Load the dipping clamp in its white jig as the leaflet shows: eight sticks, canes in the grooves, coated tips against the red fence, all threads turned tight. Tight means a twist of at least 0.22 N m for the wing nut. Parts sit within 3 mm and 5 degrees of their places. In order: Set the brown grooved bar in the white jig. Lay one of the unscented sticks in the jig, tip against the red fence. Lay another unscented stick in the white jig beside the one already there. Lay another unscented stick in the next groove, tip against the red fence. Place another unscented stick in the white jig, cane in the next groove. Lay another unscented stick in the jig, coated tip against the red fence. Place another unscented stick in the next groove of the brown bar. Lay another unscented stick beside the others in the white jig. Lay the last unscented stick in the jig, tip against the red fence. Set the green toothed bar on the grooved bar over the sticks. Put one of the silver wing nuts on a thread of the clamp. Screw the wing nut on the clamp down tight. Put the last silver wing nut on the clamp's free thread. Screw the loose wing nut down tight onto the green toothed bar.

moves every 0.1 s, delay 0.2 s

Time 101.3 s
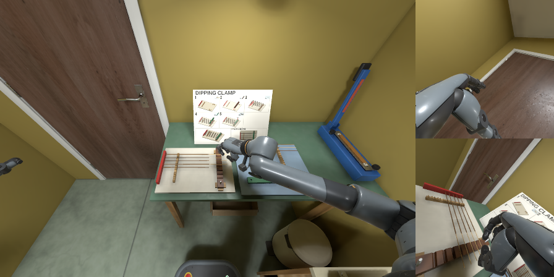C546 R521636351487598514430481569002t517533607i525560609m506544575r487540566e613583265 L379563295509490599597525493096t517513622i529394623m506393625r482393621e429584161 E500546

R533501508501473493500
R532501507501472493500
R531502507502471493500
R530503507503471493500
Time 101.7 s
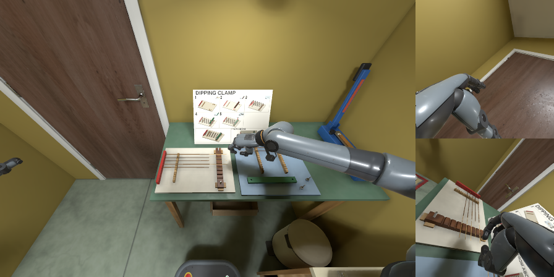C546 R536636355492599511407489535002t517533607i525560609m506544575r487540566e616564271 L379563295509490599597525493096t517513622i529394623m506393625r482393621e430584161 E500546

R531506507503472492500
R532507507503472492500
R532507508504472492500
R532508508504472492500
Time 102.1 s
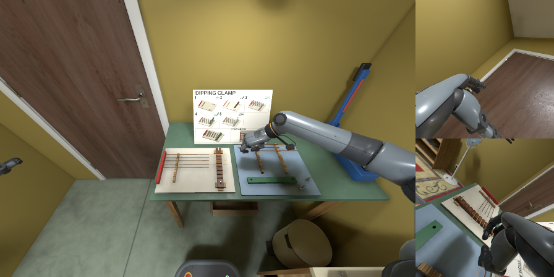C546 R550637359497599515400498493002t517533607i525560609m506544575r487540566e613566275 L379563295509490599597525493096t517513622i529394623m506393625r482393621e430584161 E500546

R532509508504473492500
R532509507505473492500
R532509507505472492500
R532509507505472492500
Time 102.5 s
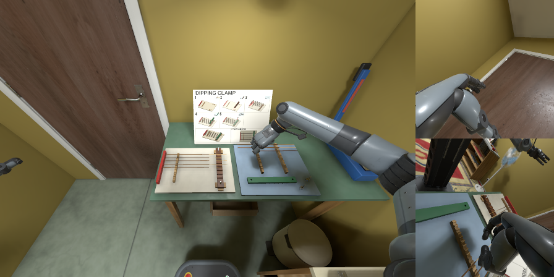C546 R563640364500598521412510453002t517533607i525560609m506544575r487540566e607567282 L379563295509490599597525493096t517513622i529394623m506393625r482393621e430584161 E500546

R530510506505474492500
R527512506504477493500
R517516504503483495500
R505518502502490497500
